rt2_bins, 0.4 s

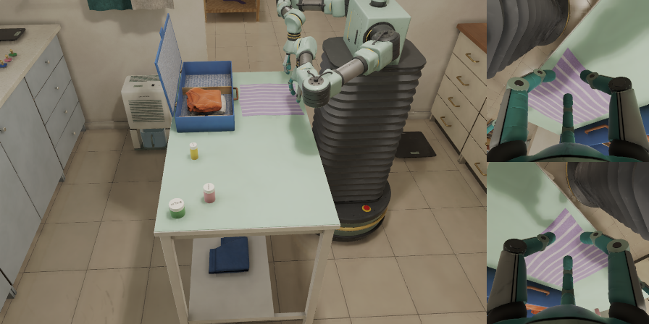R 336 -120 934, 0 11 -99, -26 96 10, 45, tips 0 -31 146, 26 15 146, -26 15 146. L 336 117 934, 0 -11 -99, 26 96 -10, 45, tips 0 31 147, 26 -15 147, -27 -15 147. Base. Camera 650 1597 1855, -3 -75 -66, -100 5 -1

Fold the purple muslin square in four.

0 127 126 114 122 127 128 174 128 128 128 128 128 128 128 128 128 126 127 113 133 127 128 175 128 128 128 128 128 128 128 128 128 128 128 128
